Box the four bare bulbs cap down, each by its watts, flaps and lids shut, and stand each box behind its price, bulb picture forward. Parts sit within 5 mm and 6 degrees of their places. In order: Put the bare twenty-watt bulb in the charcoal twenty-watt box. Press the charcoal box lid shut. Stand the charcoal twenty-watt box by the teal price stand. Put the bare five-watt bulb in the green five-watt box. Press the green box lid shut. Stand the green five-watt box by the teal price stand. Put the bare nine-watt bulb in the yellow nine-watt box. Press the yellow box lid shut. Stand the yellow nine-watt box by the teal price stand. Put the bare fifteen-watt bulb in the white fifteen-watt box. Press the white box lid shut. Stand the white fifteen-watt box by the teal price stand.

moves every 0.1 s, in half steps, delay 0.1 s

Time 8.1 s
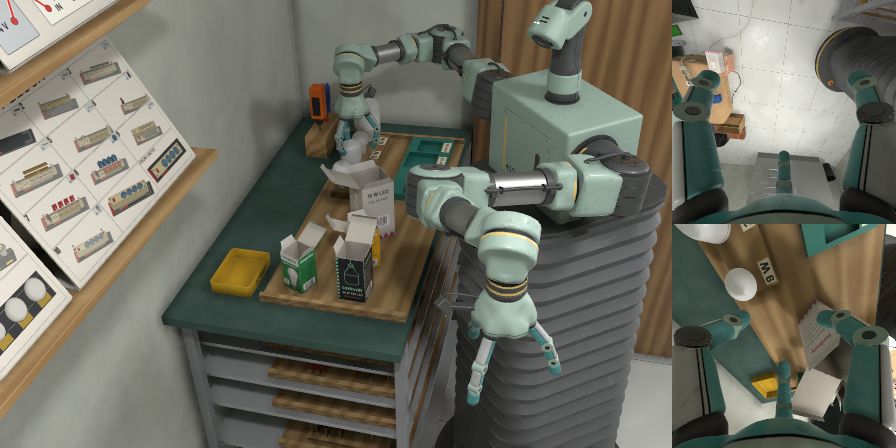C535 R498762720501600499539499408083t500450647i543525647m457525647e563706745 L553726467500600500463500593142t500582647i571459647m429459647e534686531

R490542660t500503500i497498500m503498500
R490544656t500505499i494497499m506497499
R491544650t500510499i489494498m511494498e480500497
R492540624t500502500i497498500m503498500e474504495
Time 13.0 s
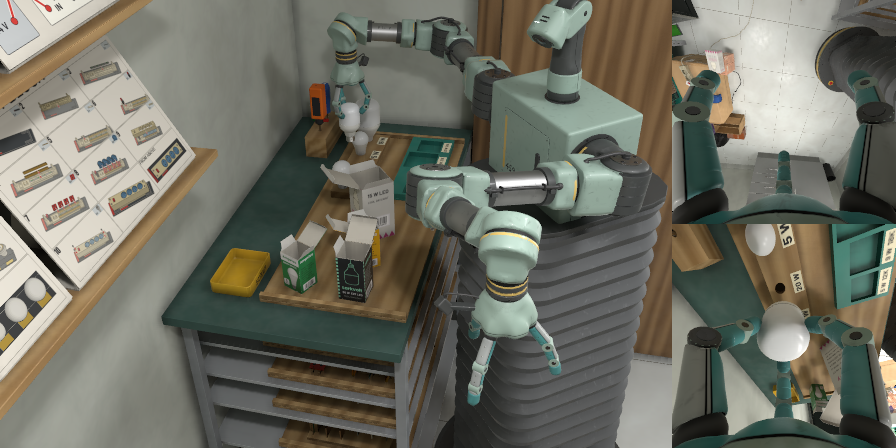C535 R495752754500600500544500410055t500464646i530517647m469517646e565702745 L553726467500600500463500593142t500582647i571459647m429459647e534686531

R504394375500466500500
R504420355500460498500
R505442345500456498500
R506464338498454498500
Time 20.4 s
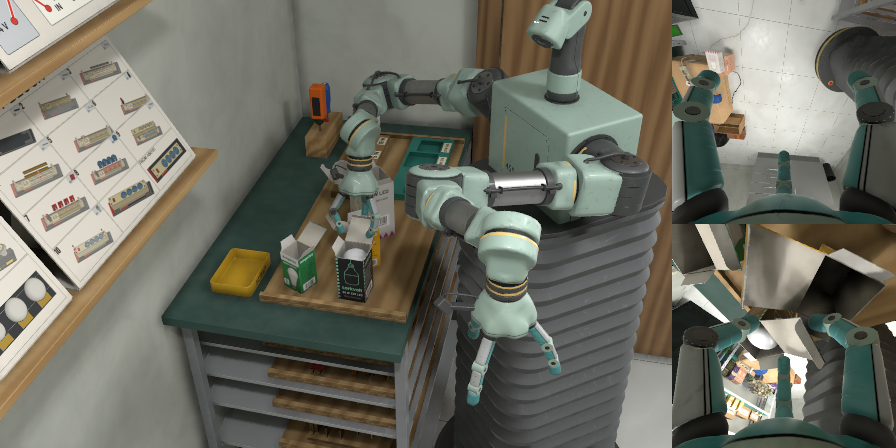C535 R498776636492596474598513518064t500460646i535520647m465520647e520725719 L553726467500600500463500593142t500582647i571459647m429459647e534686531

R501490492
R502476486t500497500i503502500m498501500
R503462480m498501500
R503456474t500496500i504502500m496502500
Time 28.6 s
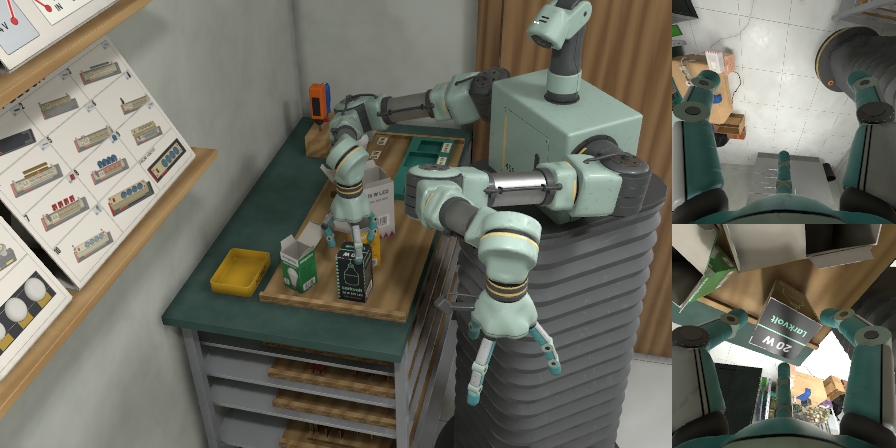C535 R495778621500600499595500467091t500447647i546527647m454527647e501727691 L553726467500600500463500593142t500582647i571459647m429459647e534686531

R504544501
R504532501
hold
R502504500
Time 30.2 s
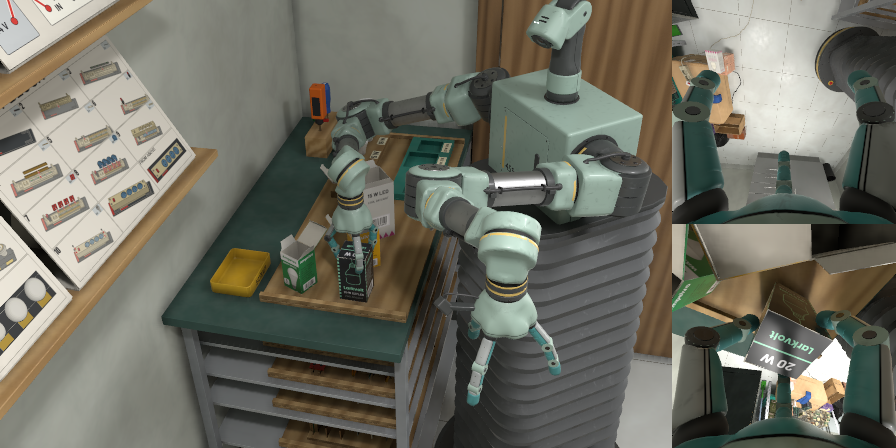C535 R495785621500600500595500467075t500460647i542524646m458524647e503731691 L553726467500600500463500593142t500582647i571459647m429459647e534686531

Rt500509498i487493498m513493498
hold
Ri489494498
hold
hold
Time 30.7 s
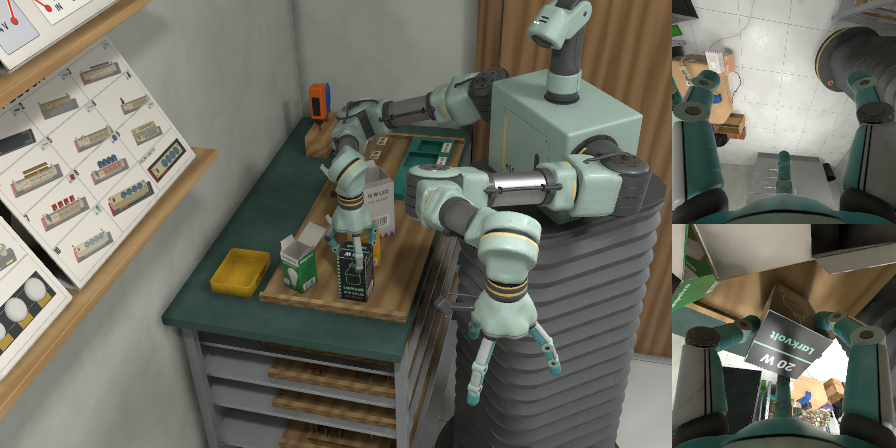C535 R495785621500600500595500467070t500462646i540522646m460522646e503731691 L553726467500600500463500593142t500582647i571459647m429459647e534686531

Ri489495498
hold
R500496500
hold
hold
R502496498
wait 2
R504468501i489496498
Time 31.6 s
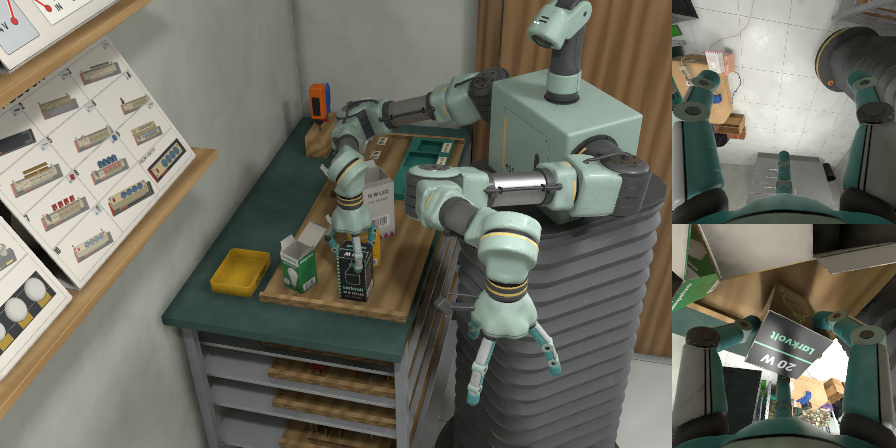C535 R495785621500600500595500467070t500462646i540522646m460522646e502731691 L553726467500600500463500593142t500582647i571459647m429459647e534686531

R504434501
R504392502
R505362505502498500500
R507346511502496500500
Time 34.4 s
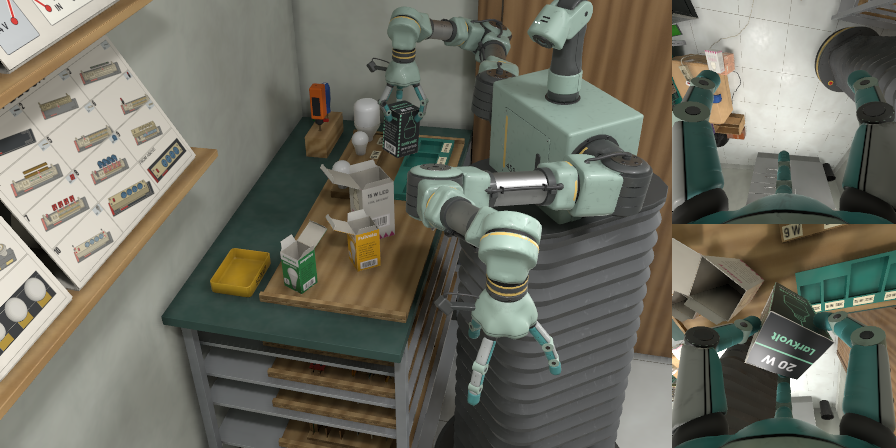C535 R531741718494600496583507555070t500463645i539523646m460523646e596705745 L553726467500600500463500593142t500582647i571459647m429459647e534686531

R558550646503458506500
R558552646503460506500e576498473
R560554647503460504500e555502479
R558556646503460504500
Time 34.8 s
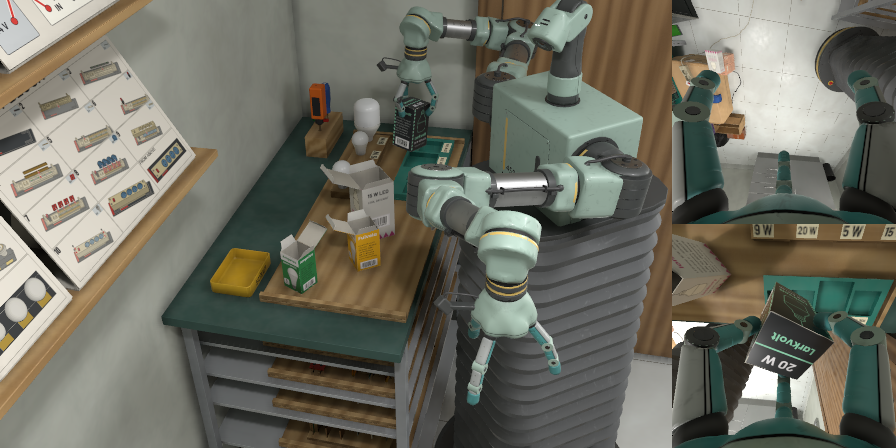C535 R540750741492600495568509573070t500463645i539523646m460523646e614704741 L553726467500600500463500593142t500582647i571459647m429459647e534686531

R558558646505460505500
R556560644505460505500
R557562642505460505500e487514504
R555566636505462505500
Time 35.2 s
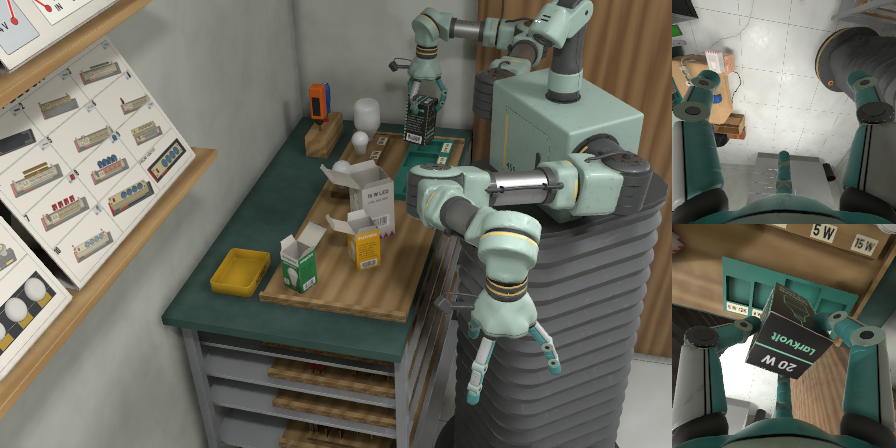C535 R548759765490599494551510586070t500463645i539523646m460523646e618704739 L553726467500600500463500593142t500582647i571459647m429459647e534686531

R550570627503464504500
R540568600503472504500
R527560570504480502500
R515538538504488502500
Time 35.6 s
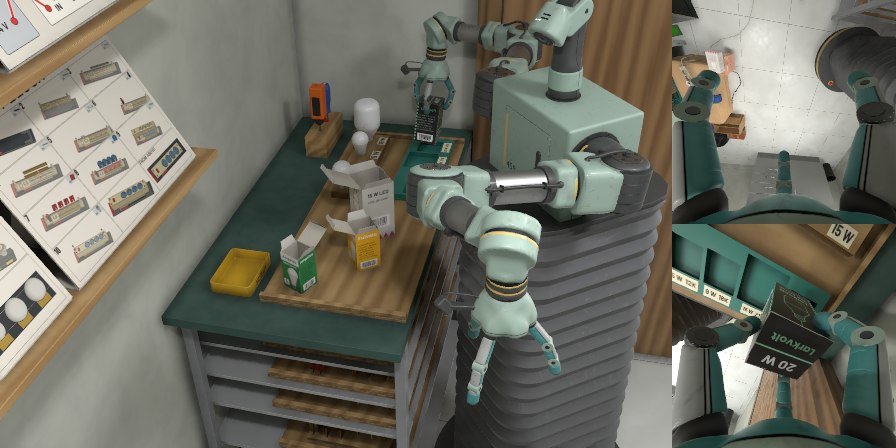C535 R557771786489599494533510594070t500463645i539523646m460523646e613707740 L553726467500600500463500593142t500582647i571459647m429459647e534686531

hold
Rt500504500i488496498
hold
hold
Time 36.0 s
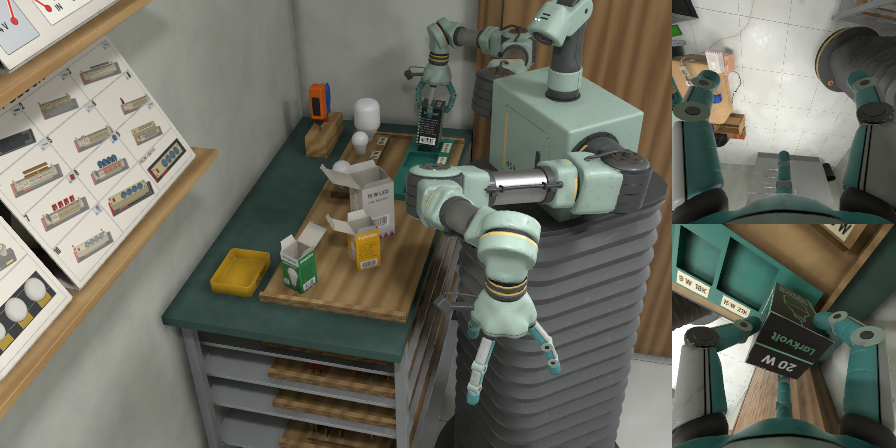C535 R558776791488599494527509596070t500463646i539523646m460523646e611709741 L553726467500600500463500593142t500582647i571459647m429459647e534686531

Rm513496498
R502500498
R502504498500502502500
R501508496
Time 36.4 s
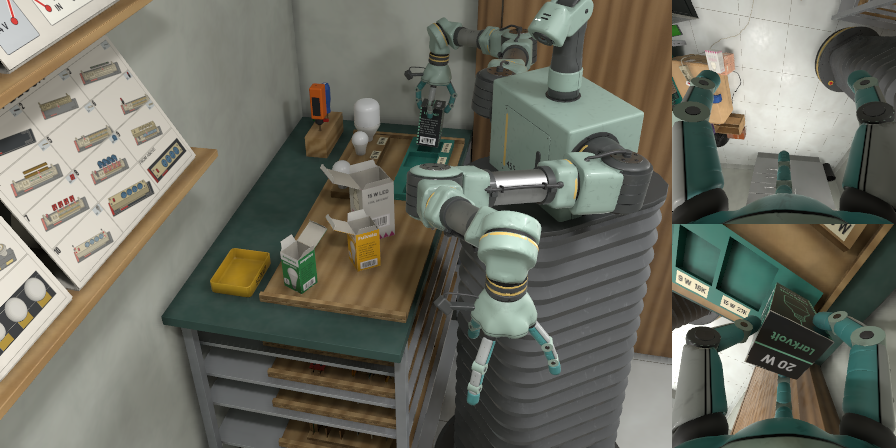C535 R558776791488599495527508596070t500463646i539522646m460523646e611710741 L553726467500600500463500593142t500582647i571459647m429459647e534686531

R502510496502502502500
R501512494501502504500
R502512496
R502510496499504504500
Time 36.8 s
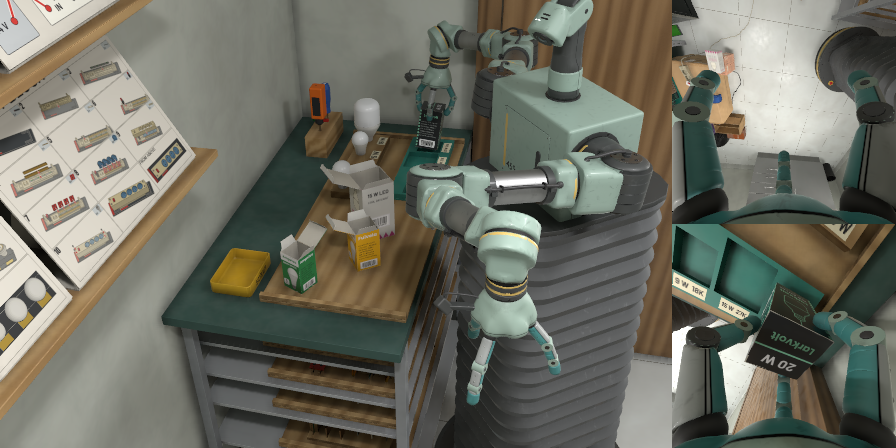C535 R558778790487599495528508595070t500463646i539522646m460523646e612711741 L553726467500600500463500593142t500582647i571459647m429459647e534686531

R506506501
R510502503
R514500504
R517498506
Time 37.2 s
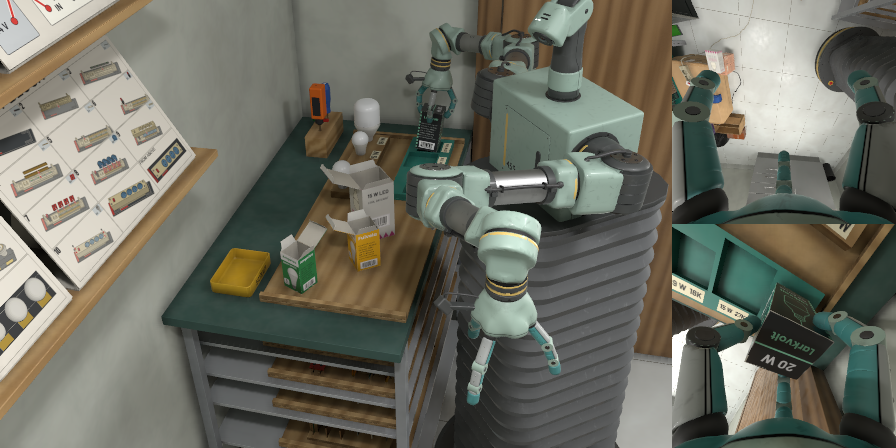C535 R559780791486599495530509595070t500463646i539522646m460523646e612713740 L553726467500600500463500593142t500582647i571459647m429459647e534686531

R514498504502500498500
R506500501505500495500
R497502496507500491500
R491504493507500489500
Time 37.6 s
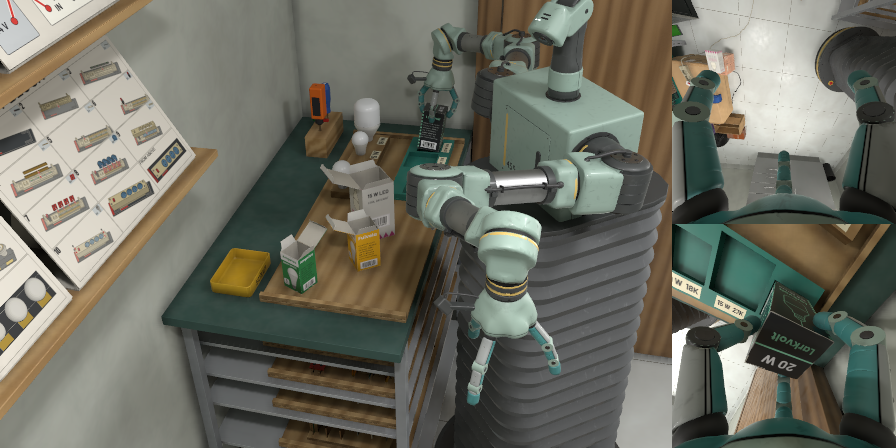C535 R560780791487599496530508595070t500463646i539522646m460523646e613713740 L553726467500600500463500593142t500582647i571459647m429459647e534686531

R489504493508500487500
R489504493508500487500
R491504493507500489500
R493506493505500491500
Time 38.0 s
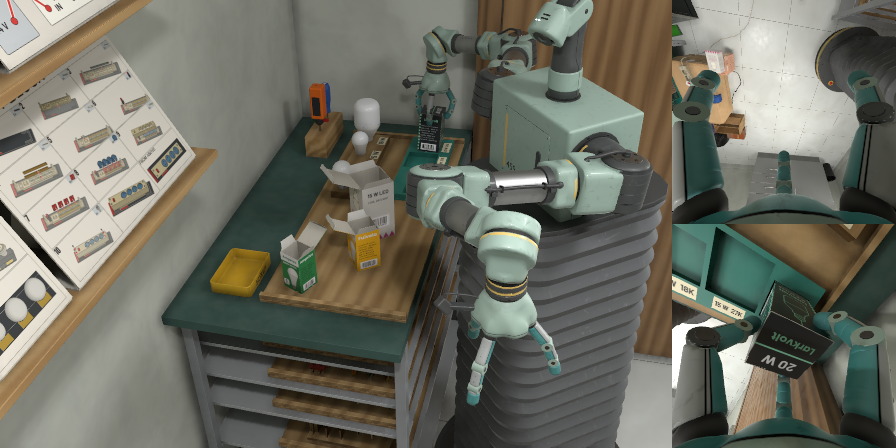C535 R558781790494600500530502595070t500463646i539522646m460523646e611711741 L553726467500600500463500593142t500582647i571459647m429459647e534686531

R495508493
R497510496
R497510496
R498508498
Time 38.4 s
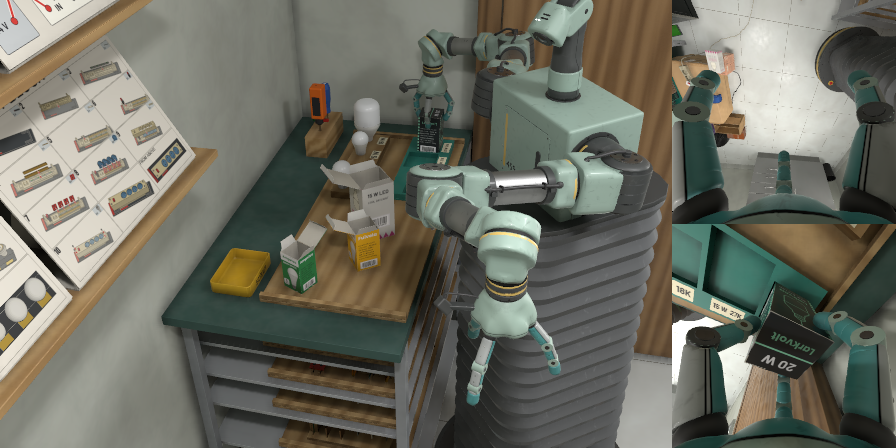C535 R557783789497600502530499595070t500463646i539522646m460523646e610711741 L553726467500600500463500593142t500582647i571459647m429459647e534686531

R500504498
hold
R502500498
Re498510500
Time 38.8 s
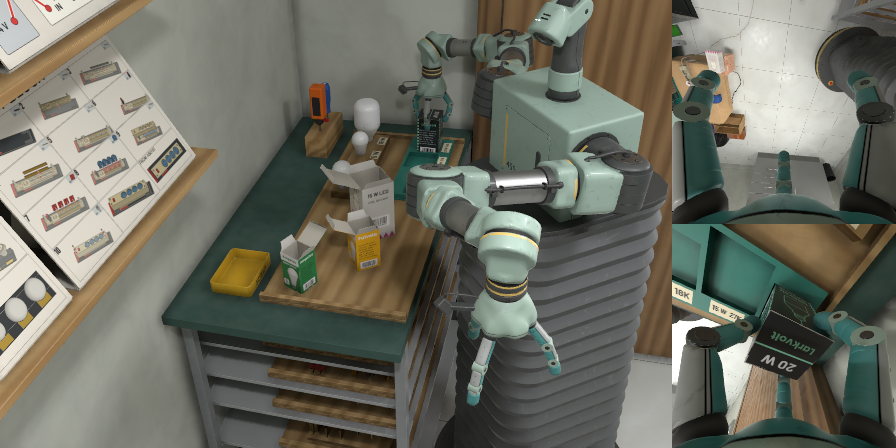C535 R556784789497600502530499595070t500463646i539522646m460523646e609712741 L553726467500600500463500593142t500582647i571459647m429459647e534686531

hold
hold
hold
R502496498500500500500
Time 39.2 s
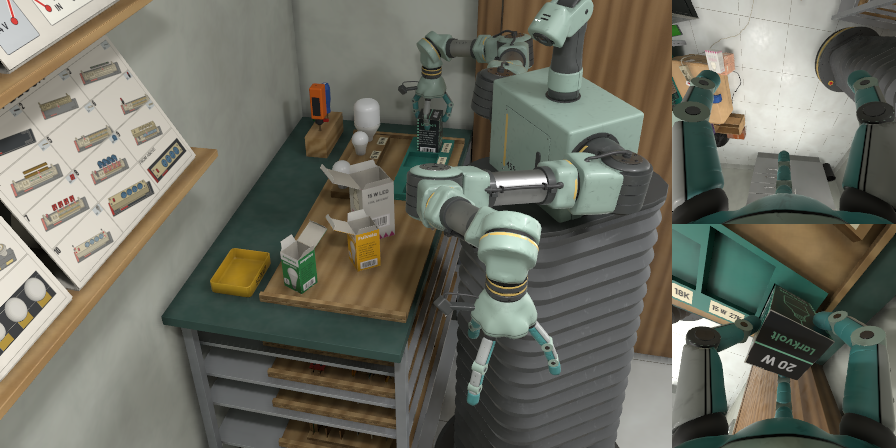C535 R556784789498600502530499595070t500463646i539522646m460523646e609713741 L553726467500600500463500593142t500582647i571459647m429459647e534686531

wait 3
Rt500504499i489497498m511496498
Rt500502500i495499500m505498500
Rt500499500i501500500m500501500
Rt500498500i501501500m499501500
Rt500497500i502501500m498501500
Rt500496500i503502500m497502500
Rt500487500i508505500m492505500
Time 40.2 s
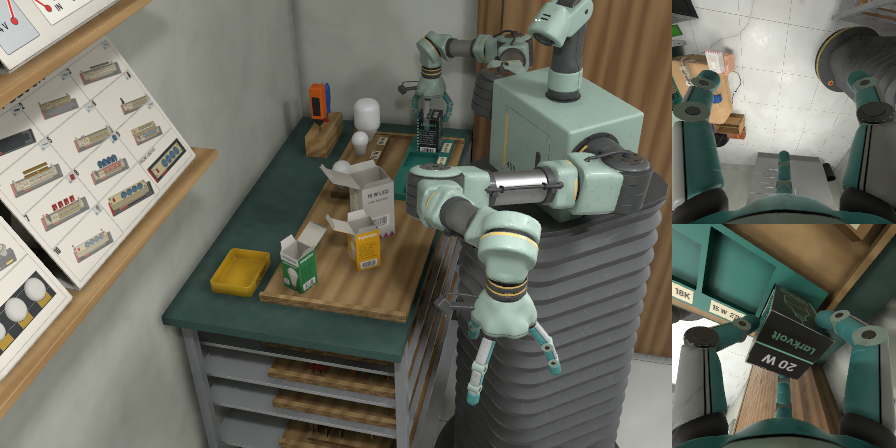C535 R556784789498600502530499595075t500460646i542524646m458524646e609713741 L553726467500600500463500593142t500582647i571459647m429459647e534686531

Rm494504500
Ri503502500m498501500
Ri498499500m502499500
hold
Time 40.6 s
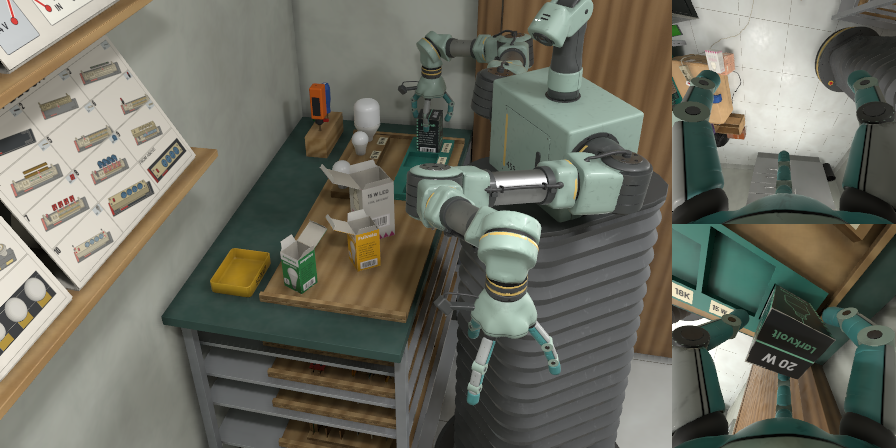C535 R556784789498600502530499595092t500448646i548527647m453527646e609713741 L553726467500600500463500593142t500582647i571459647m429459647e534686531

R504480499i498499500
R504452499i498499500m501499500
R494416497t500501500
R478386495t500502500m502499500e489434509
R442386493500502500500i497499500m503498500e458438517
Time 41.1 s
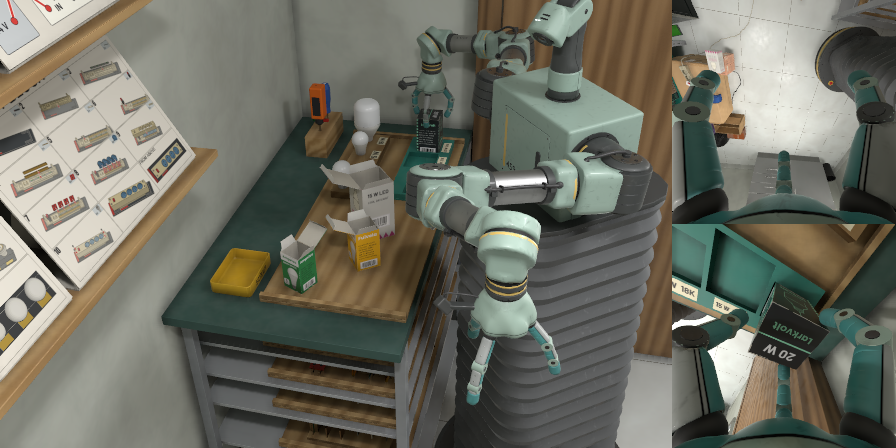C535 R556778789498600502530499595089t500448646i545526647m454526646e610709742 L553726467500600500463500593142t500582647i571459647m429459647e534686531

R403404488498504500500t500501500i499500500m501500500e425452521
R371436486498506500500t500505500i496498500m505498500e390466524
R351462483498506498500t500503500m504498500e368480524
R345480482498506498500t500501500i499500500m501499500e359494516
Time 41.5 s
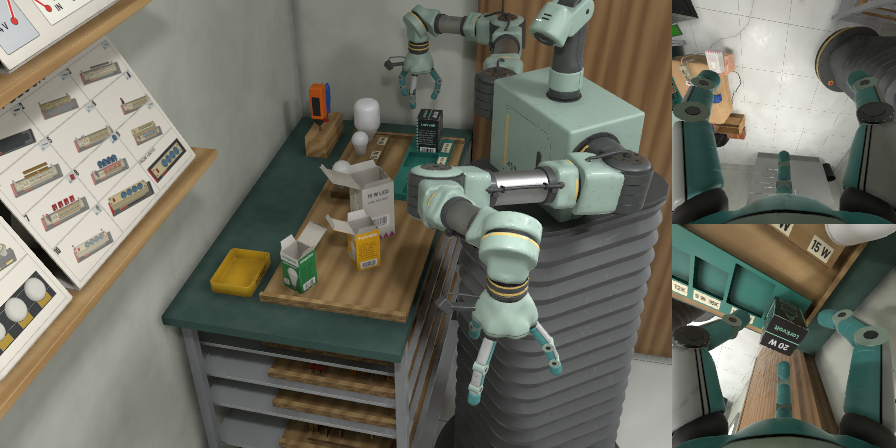C535 R544762788498600501532499595084t500450646i543525647m457525646e601700744 L553726467500600500463500593142t500582647i571459647m429459647e534686531

R343486480498506498500t500505500i496497500m504497500
R353502481500506500500i496497500m504497500
R367528481500506500500t500505500i496497500
R393560484500504500500t500504500i496498500m504498500
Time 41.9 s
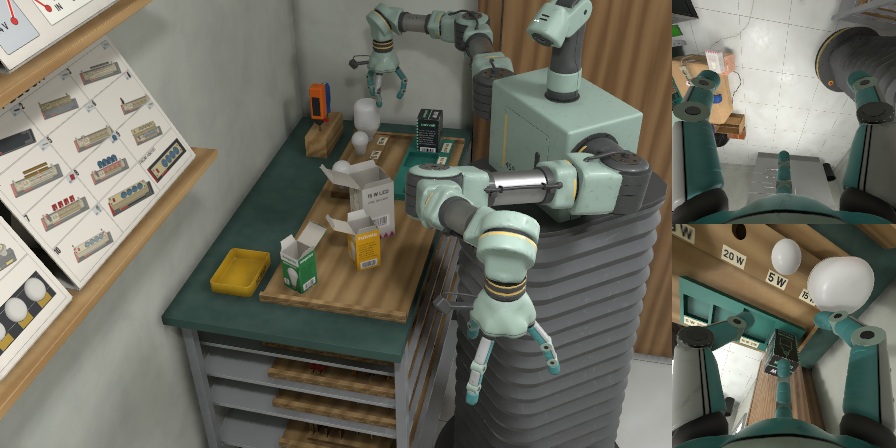C535 R518761786499600500535500594074t500456646i539522647m461522646e578699747 L553726467500600500463500593142t500582647i571459647m429459647e534686531

R423586490
R454594494500502500500t500501500i499500500m501500500
R478590497t500502500i497499500m503499500
R492564499t500501500i499500500m501500500
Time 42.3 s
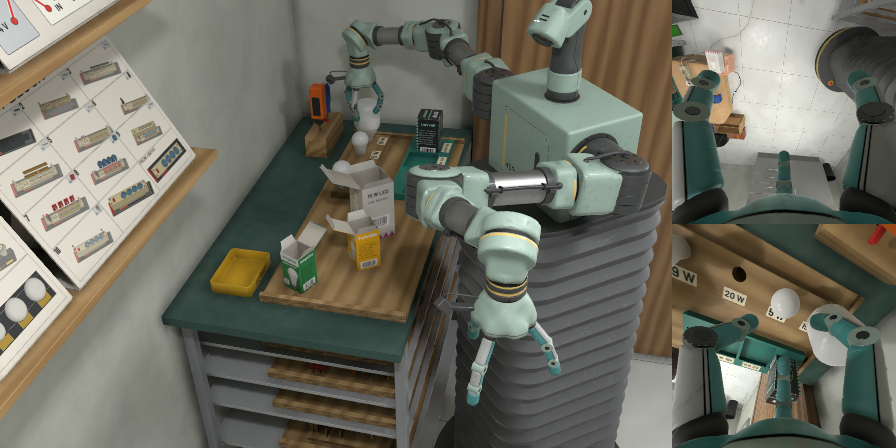C535 R503773784500600499537500593066t500459646i536521647m464520647e561702744 L553726467500600500463500593142t500582647i571459647m429459647e534686531

Rt500503499i496498499m503498499
Rt500500501i500499500m500499500
Rt500499500m499500500
hold
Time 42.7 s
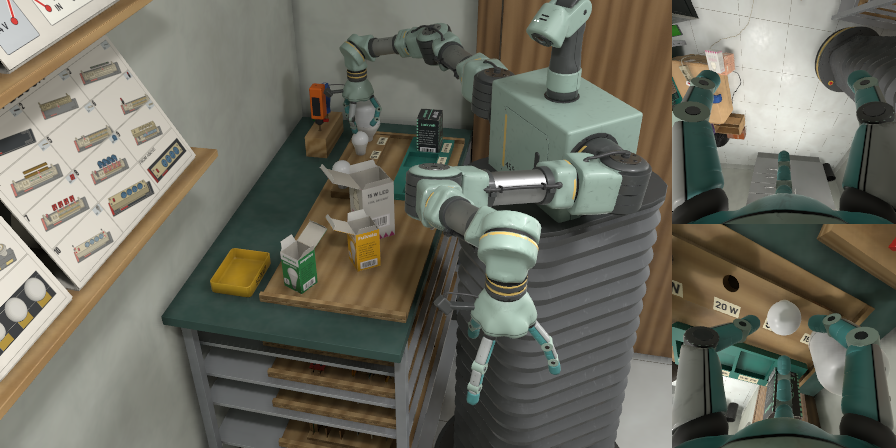C535 R502781784500600500537500593062t500461646i534520646m466519646e557704743 L553726467500600500463500593142t500582647i571459647m429459647e534686531

hold
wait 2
R504498497
hold
hold
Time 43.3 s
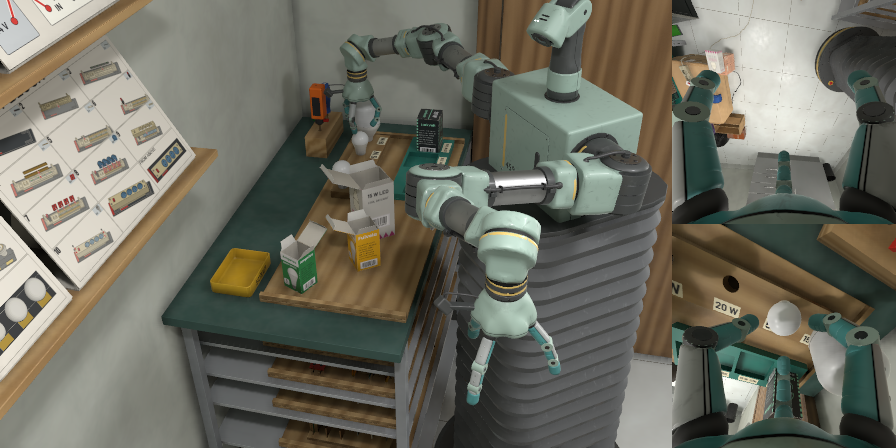C535 R502781784500600500537500593064t500460646i535519647m465520646e558704743 L553726467500600500463500593142t500582647i571459647m429459647e534686531

hold
R502520498t500501500i499500500m501500500e487512494
R502544498t500502500i496498500m503498500
R500564498t500506499i492496498m508496499
R500562498t500501500i498499500m501499500
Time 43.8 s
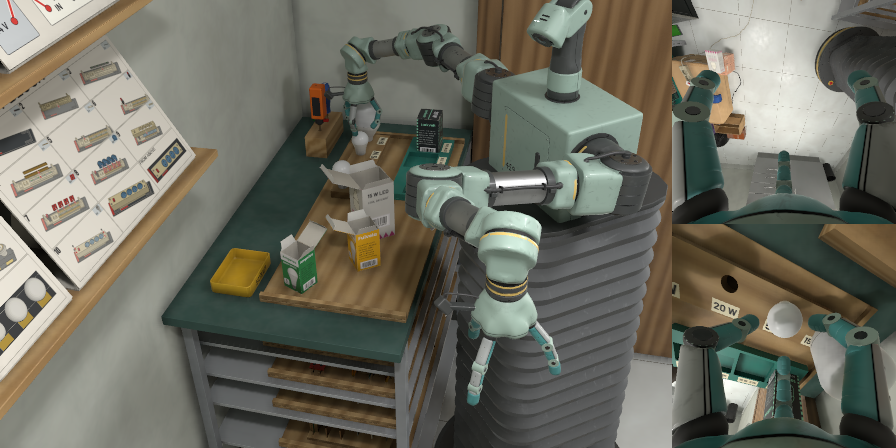C535 R502784783500600500537500593062t500460646i534519647m466519646e557706743 L553726467500600500463500593142t500582647i571459647m429459647e534686531

R502544500502500500500t500500501i502501500
Rt500499501i503502501
hold
Rt500504499i497498500m503498500
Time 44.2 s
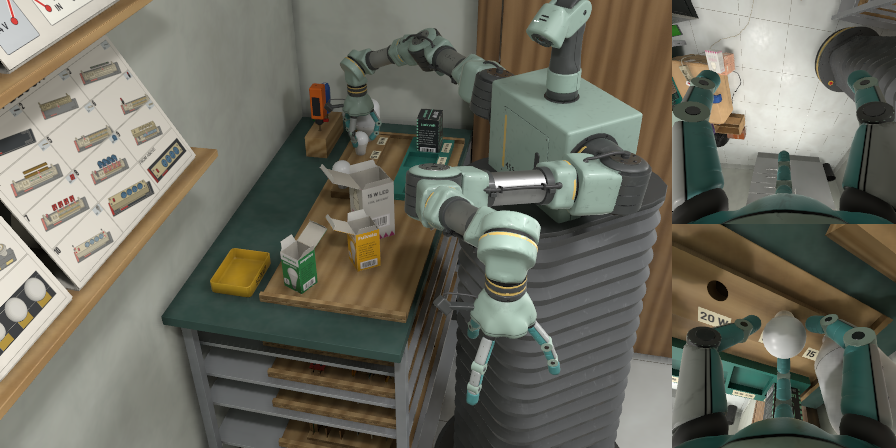C535 R502793784500600500537500593058t500462647i532518646m468518646e552707742 L553726467500600500463500593142t500582647i571459647m429459647e534686531

Rt500506500i496498500m504498500
Ri496498500
Rt500504500i496498500m504498500
Rt500505500i496498500m504498500
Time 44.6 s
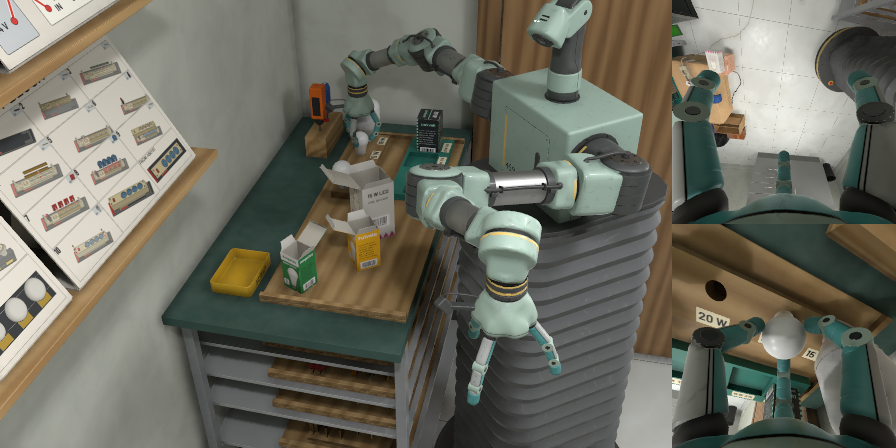C535 R502793784500600500537500593050t500467647i529517646m471517646e552707742 L553726467500600500463500593142t500582647i571459647m429459647e534686531

Rt500501500i500499500m501500500
Rt500503499i496497499m503498499
Rt500506498i491495497m508495498
Rt500509496i488493495m511494496
Rt500509497i489494496
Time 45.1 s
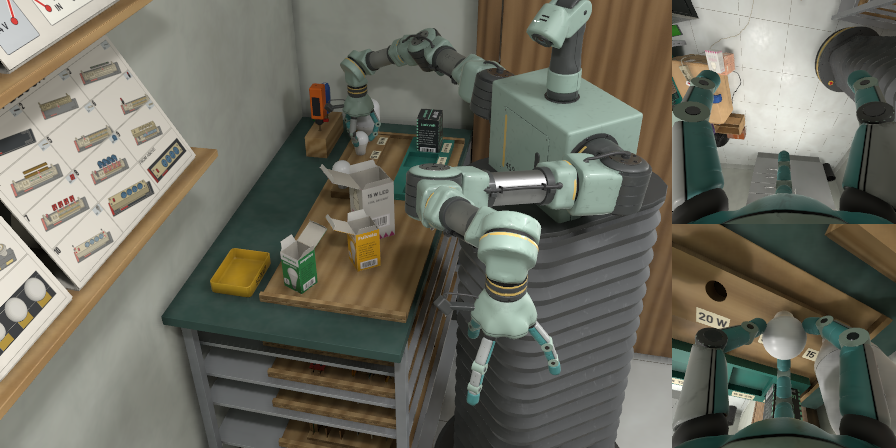C535 R502793784500600500537500593047t500469647i527516647m472516646e552707742 L553726467500600500463500593142t500582647i571459647m429459647e534686531

hold
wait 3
R504494497
hold
hold
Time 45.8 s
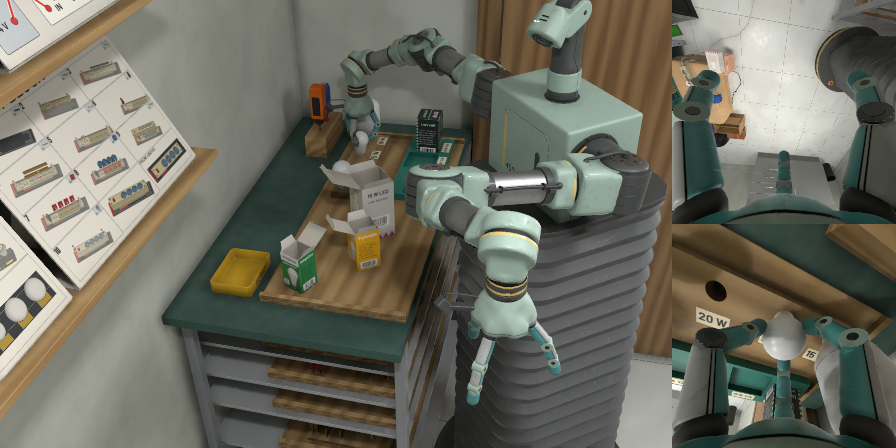C535 R502793784500600500537500593046t500470646i527516646m473515646e552707742 L553726467500600500463500593142t500582647i571459647m429459647e534686531

R504494497
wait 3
R504466497
R505432495
R503390494
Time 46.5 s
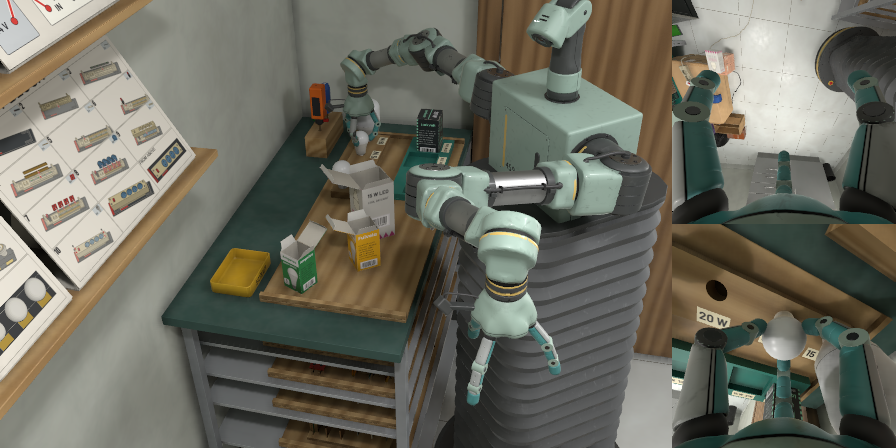C535 R502793784500600500537500593046t500470646i527516646m473515646e553707742 L553726467500600500463500593142t500582647i571459647m429459647e534686531

R501364492500502500500
R482362465500510500500
R460378432500520500500
R437410395500530500500e484488496 Le500500502
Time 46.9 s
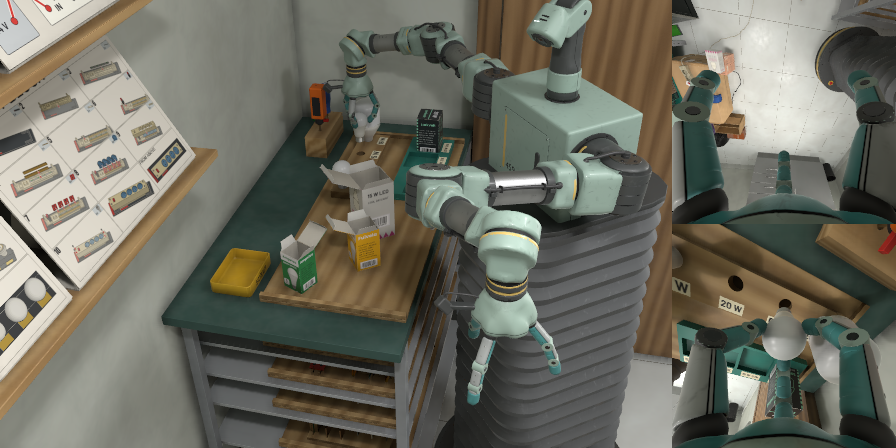C535 R501774782500600500538500592046t500470646i527516646m473515646e560703744 L553726467500600500463500593142t500582647i571459647m429459647e534686531

R421442373500536500500
R413466362500538500500
R411478358500540500500
R413482356498540500500
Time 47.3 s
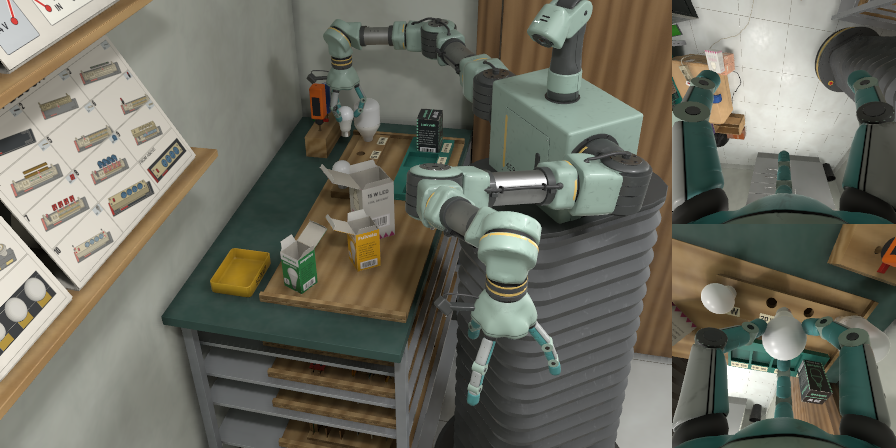C535 R490763765500600501554500584046t500470646i527516646m473515646e557701743 L553726467500600500463500593142t500582647i571459647m429459647e534686531

R416484354498542500500
R420484351498542500500
R424484349500542500500
R431484344500542500500e413494457
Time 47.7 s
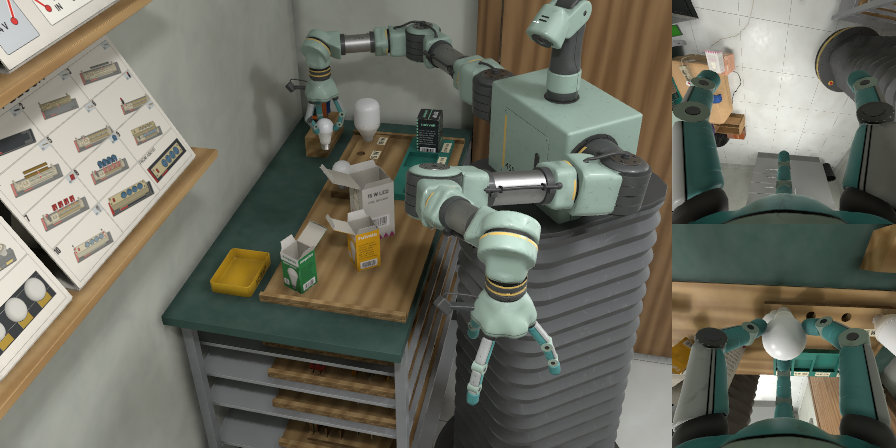C535 R475761742500600500572500570046t500470646i527516646m473515646e546701740 L553726467500600500463500593142t500582647i571459647m429459647e534686531

R439484341500542500500e413492453
R448484338498542500500e416488449 Le498504502
R458484337498542502500
R468484335500542502500
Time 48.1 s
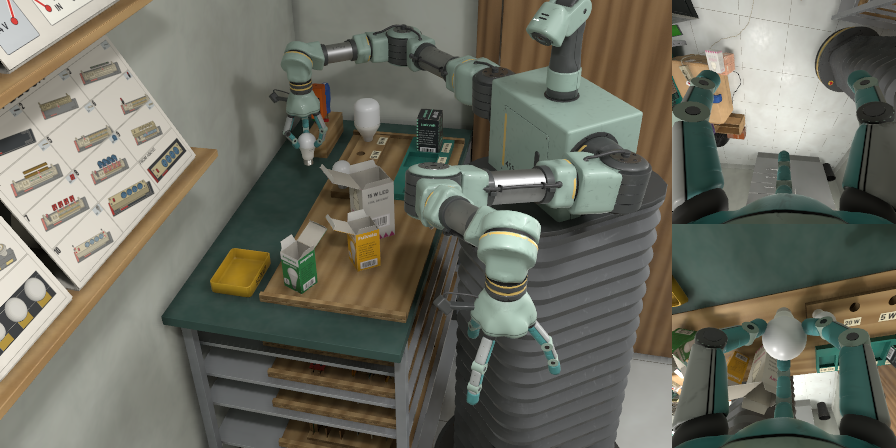C535 R464759717500600500586500552046t500470646i527516646m473515646e533700733 L553726467500600500463500593142t500582647i571459647m429459647e534685531

R477482332500542502500
R485484331500542500500
R493484330498542500500
R501486331498542500500
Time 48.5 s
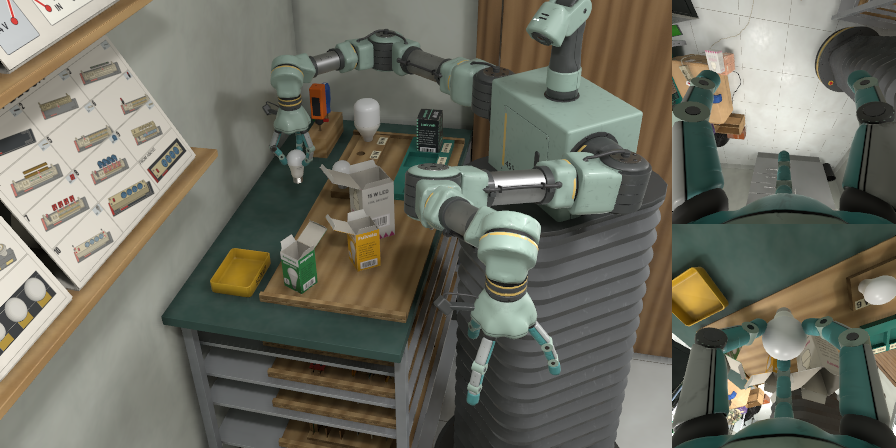C535 R459757690500600500595500531046t500470646i527516646m473515646e522699724 L553726467500600500463500593142t500582647i571459647m429459647e534686531

R507486330500542500500
R511490330500542500500e425496408 Le500504498
R511492330500542500500e426498402
R511498334498540500500e431498394
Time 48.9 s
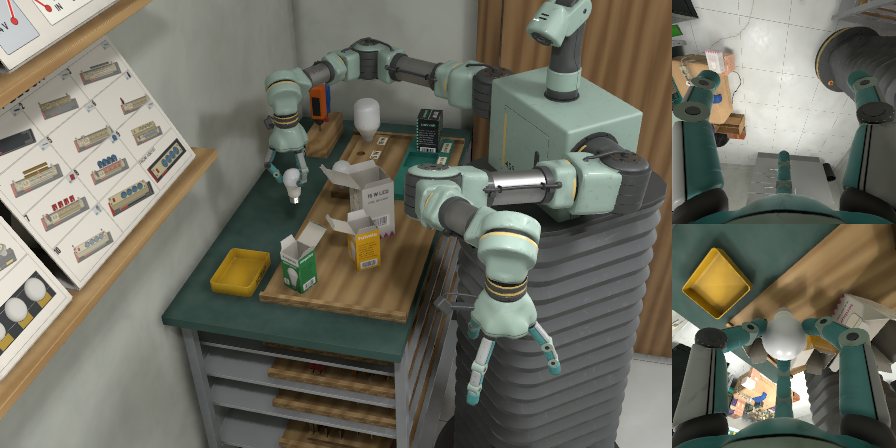C535 R459755663500600500600500508046t500470646i527516646m473515646e510700712 L553726467500600500463500593142t500582647i571459647m429459647e534686531

R510508340498538500500e433510391
R508520370498532500500e448520403
R508530404500524500500
R507526446
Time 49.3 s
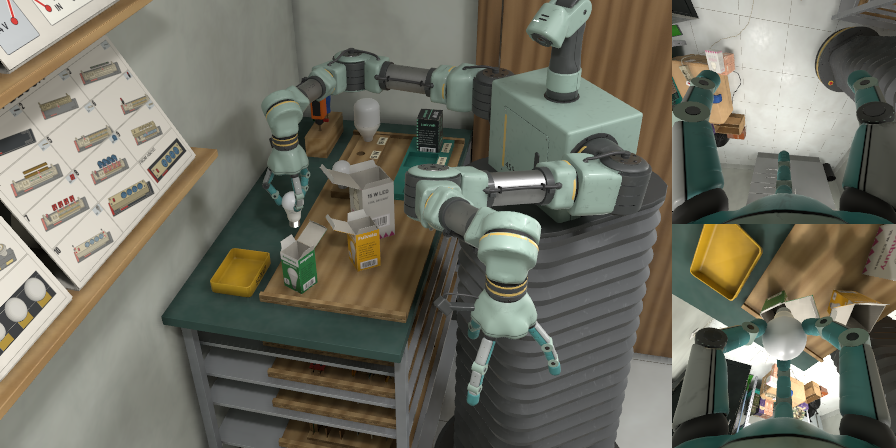C535 R460756638500600500599500487046t500470646i527516646m473515646e500700697 L553726467500600500463500593142t500582647i571459647m429459647e534686531

R505514474
hold
hold
hold
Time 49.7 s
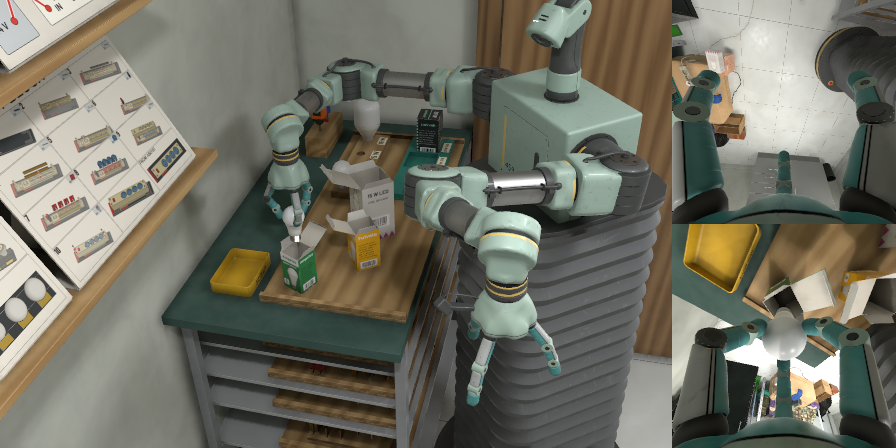C535 R460760631500600500598500481046t500470646i527516646m473515646e497703692 L553726467500600500463500593142t500582647i571459647m429459647e534686531

hold
hold
hold
R502498500
hold
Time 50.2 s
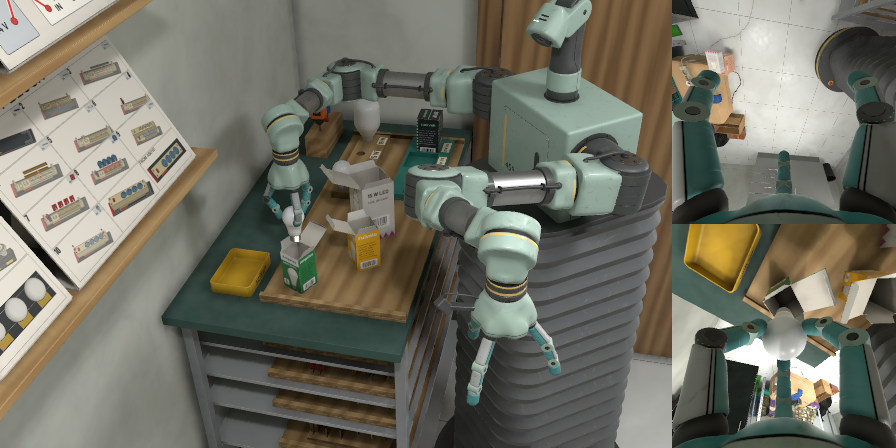C535 R460760631500600500598500481046t500470646i527516646m473515646e497703692 L553726467500600500463500593142t500582647i571459647m429459647e534686531

hold
R502522502
R502546502
R502574502
R502586502500502502500
R504582501
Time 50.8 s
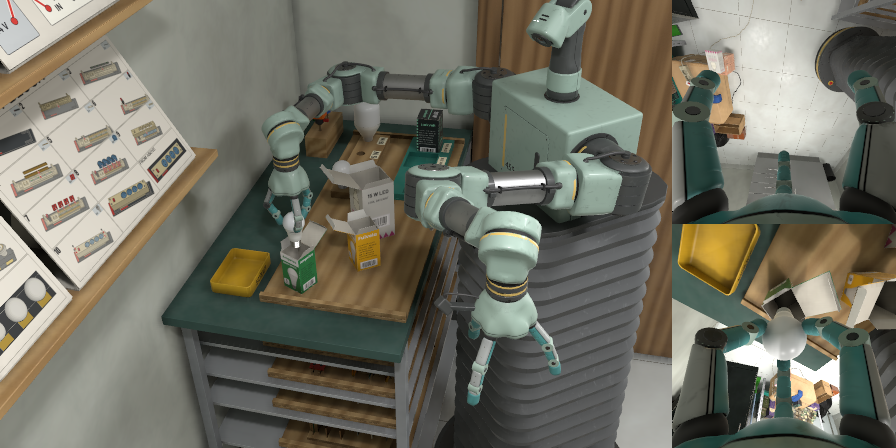C535 R460766631500600500598500481046t500470646i527516646m473515646e498706692 L553726467500600500463500593142t500582647i571459647m429459647e534686531

R504570501t500507498i491493497m511495496
R504552501
R504540501
hold
